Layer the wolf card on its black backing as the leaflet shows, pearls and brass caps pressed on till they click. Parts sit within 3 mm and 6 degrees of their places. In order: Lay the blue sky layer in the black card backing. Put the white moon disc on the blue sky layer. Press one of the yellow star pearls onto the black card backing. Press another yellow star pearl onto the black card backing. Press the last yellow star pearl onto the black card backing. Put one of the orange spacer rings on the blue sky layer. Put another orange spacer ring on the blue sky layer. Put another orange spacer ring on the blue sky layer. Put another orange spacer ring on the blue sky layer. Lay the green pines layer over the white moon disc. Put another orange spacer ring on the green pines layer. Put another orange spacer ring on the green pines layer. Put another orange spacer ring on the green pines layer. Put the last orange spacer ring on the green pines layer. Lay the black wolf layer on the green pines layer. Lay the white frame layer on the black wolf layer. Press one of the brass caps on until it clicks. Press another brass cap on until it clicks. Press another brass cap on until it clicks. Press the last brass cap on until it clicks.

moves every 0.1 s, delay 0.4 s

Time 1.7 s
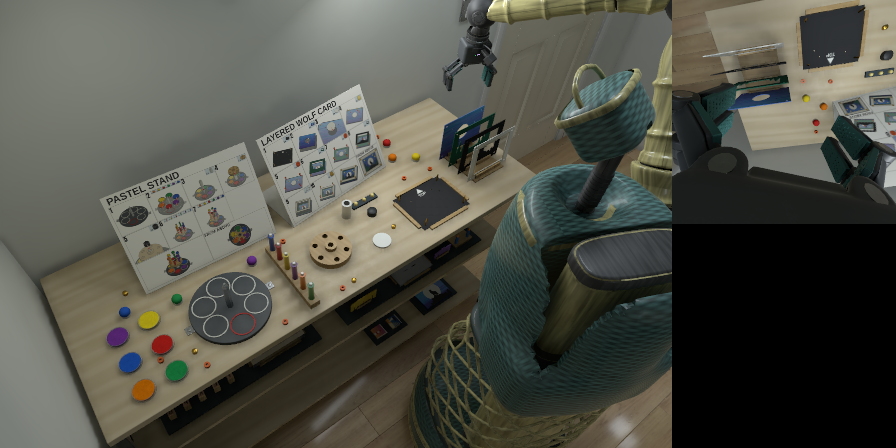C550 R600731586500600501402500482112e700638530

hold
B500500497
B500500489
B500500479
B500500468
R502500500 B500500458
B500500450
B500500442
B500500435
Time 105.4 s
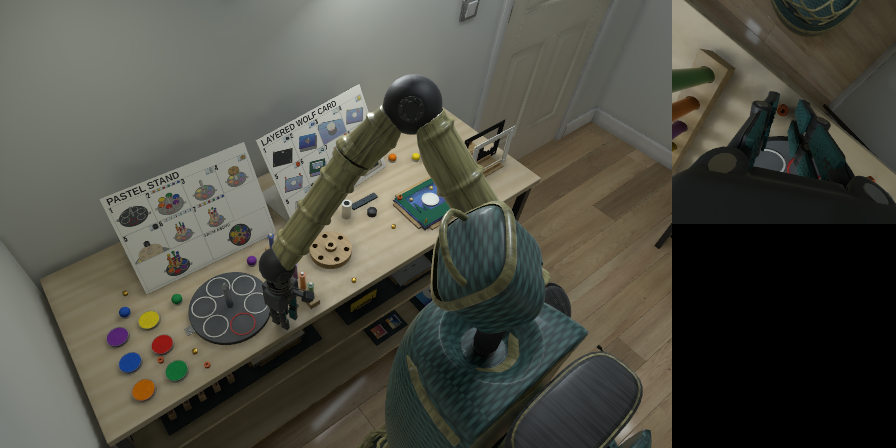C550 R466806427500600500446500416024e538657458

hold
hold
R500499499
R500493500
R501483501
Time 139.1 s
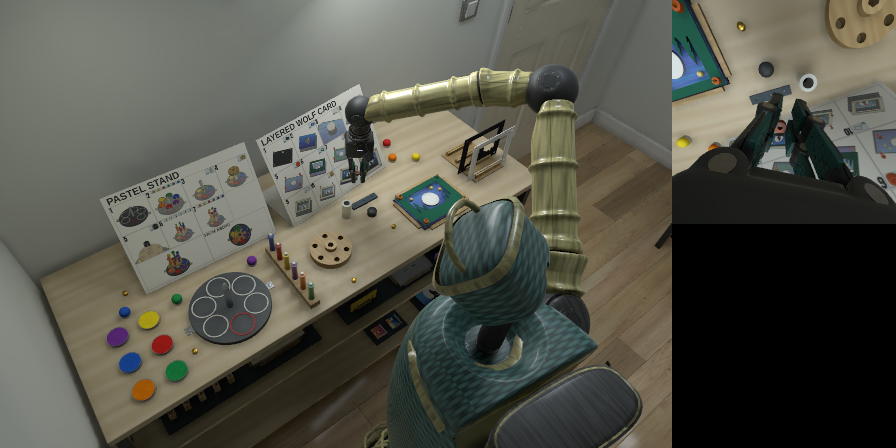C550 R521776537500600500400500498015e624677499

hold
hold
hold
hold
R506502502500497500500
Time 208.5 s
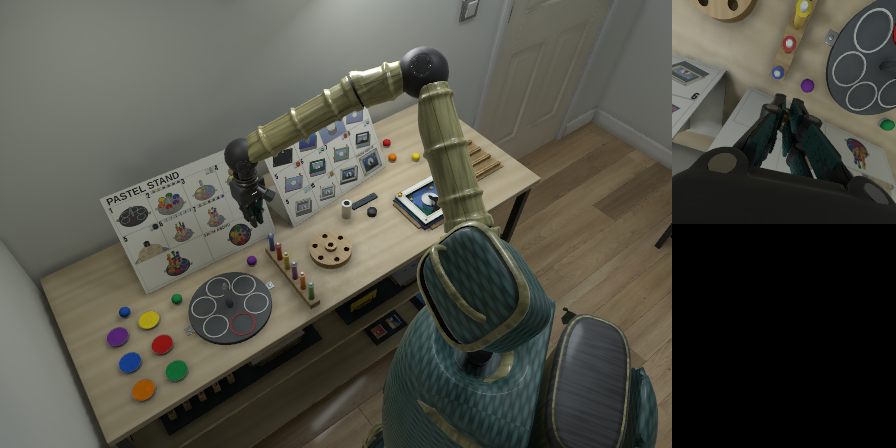C550 R446776494500600500424500434008e555670507

B500500432
B500500439
B500500447
B500500457
R498499499 B500500469
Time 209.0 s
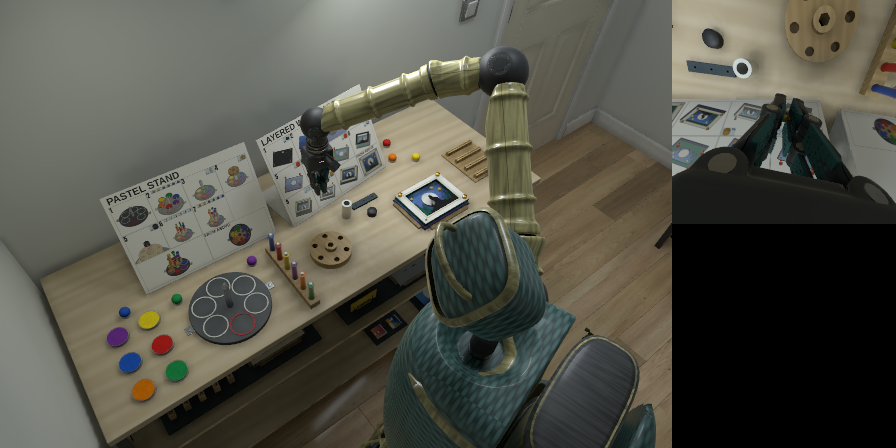C550 R492776525500600500409500458008e600670506

B500500481
R497500499
hold
hold
hold
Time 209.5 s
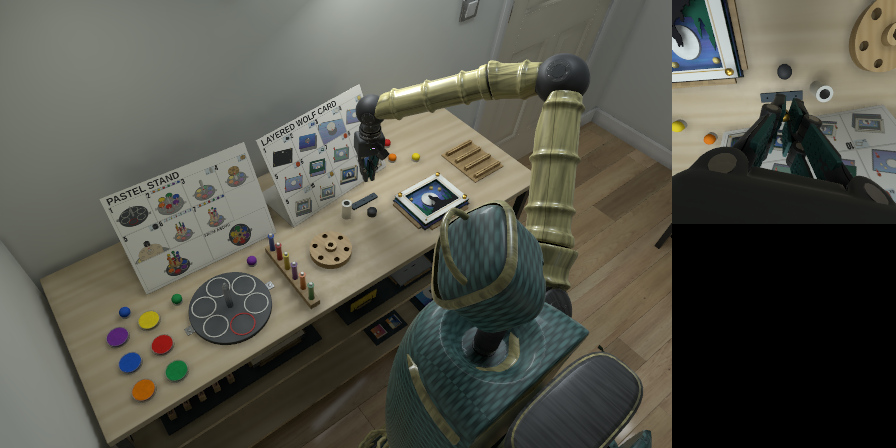C550 R526776538500600500403500476008e629670499

R501500499 B500500500
R506502496500499500500
R514506492500498500500
R528511485500497500500
R540516479500496500500e540507493
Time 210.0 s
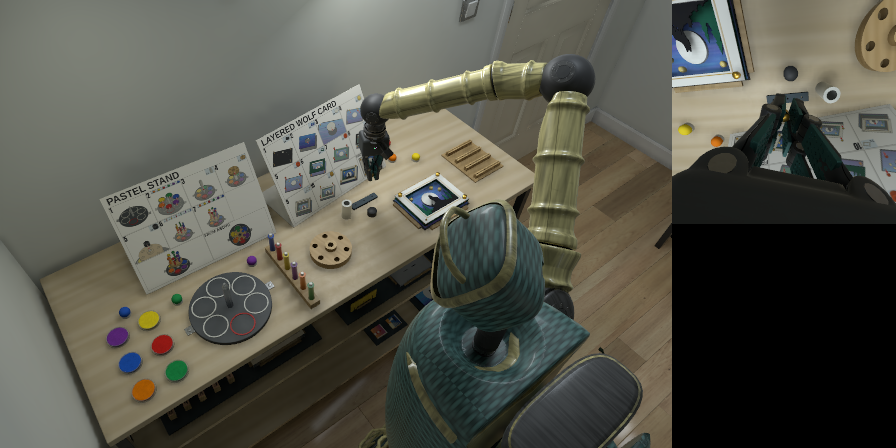C550 R528776538500600500403500477008e630670498

R548519475500495500500e549511492
R551521473500494500500e551513490
R551521473500494500500e551515488
R549521473499495499500e549517487
R541521477499495499500e539517489
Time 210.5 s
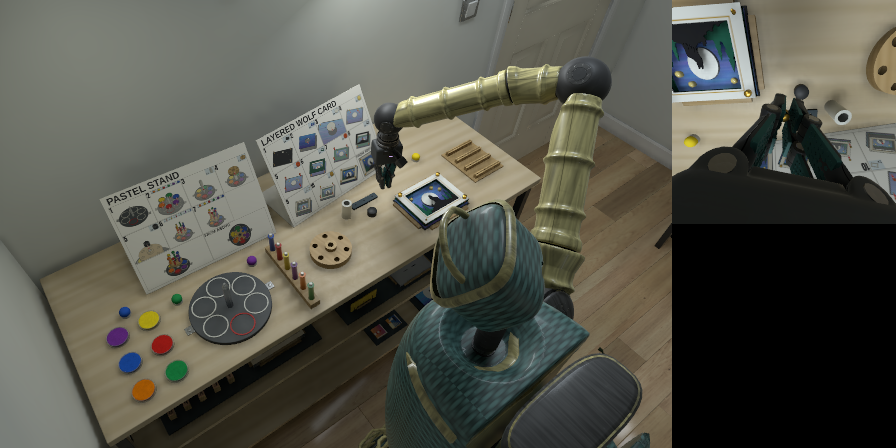C550 R540781532500600500404500473008e642671496

R530521484500496499500e528516493
R517517491e514511498
R507512496e503504501
R502506498e498500502
Re498499501
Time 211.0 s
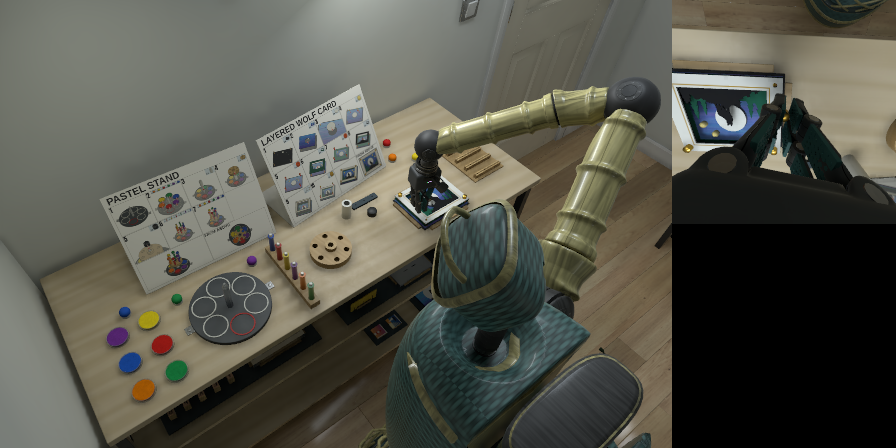C550 R567793519499600500407499463008e669680490

hold
hold
R500504500
R501508499
R501509499
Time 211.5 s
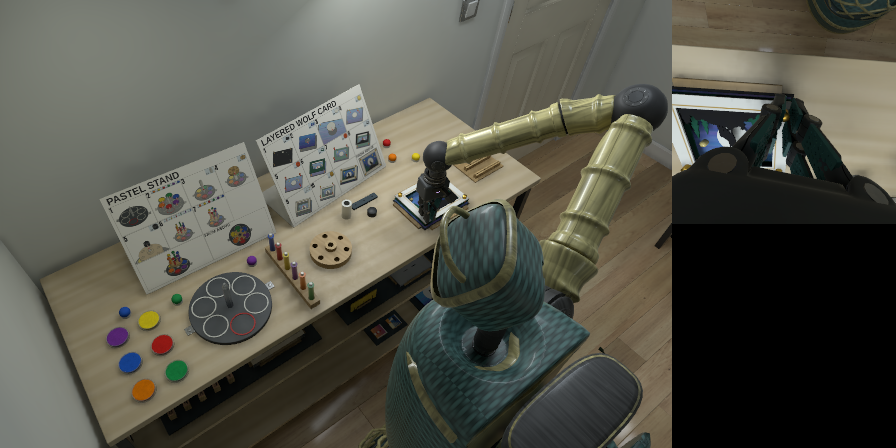C550 R571799516500600500408500462008e673683490

R500508500
R500507500
R500507500
R500507500
hold
